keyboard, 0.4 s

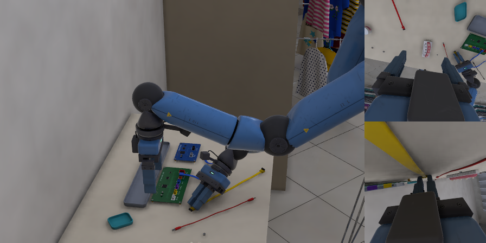R 7 1065 1414, -63 57 -53, 64 0 -76, 13. L -98 804 1185, 0 100 0, 10 0 99, 94. Base. Camera 1083, -1 48 88, 100 3 0

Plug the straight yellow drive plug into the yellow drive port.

R> a1 r19 s2 i3 l4 x13
